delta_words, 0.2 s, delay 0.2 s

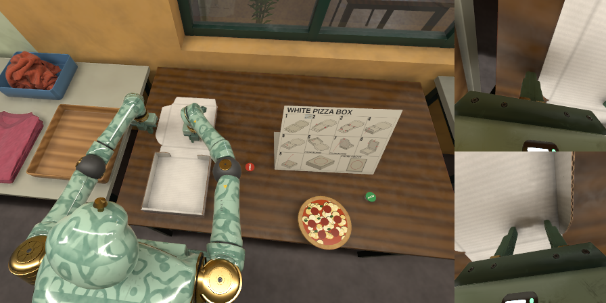R -156 980 524, 0 100 -1, 99 0 -11, 56. L -393 976 578, 0 100 0, 100 0 -9, 0. Base. Camera 997, -3 90 43, 100 3 0

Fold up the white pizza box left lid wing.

R left 2 down 10 away 1 tipaway 0 L right 20 down 10 near 3 tipaway 1 open 1 B500500501
